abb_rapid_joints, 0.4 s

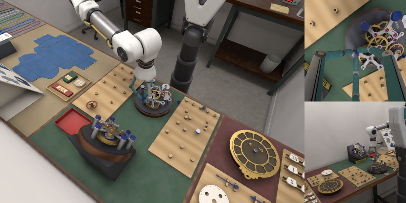R joints 69 36 -90 108 -110 84 139, 402 -60 936, 0 0 -100, -40 92 0, 15, tips 0 -13 198, 15 3 199, -11 9 199. Torso joints 506. Camera 827 175 1547, -56 -25 -79, -50 86 8
MoveAbsJ [69.3,36.2,-90.0,107.8,-110.0,83.6,139.0], vmax, fine, tool0;
g_MoveTo 14.9;
Set_thumb [0.0,-13.0,198.4];
Set_index [14.6,3.2,199.0];
Set_middle [-10.6,8.6,199.0];
Set_torso [506.5];

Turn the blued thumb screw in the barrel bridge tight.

MoveAbsJ [67.6,36.2,-87.8,107.8,-110.8,85.1,163.4], vmax, fine, tool0;
g_MoveTo 17.9;
Set_thumb [0.0,-15.8,198.5];
Set_index [13.6,6.9,198.8];
Set_middle [-13.3,8.3,199.2];
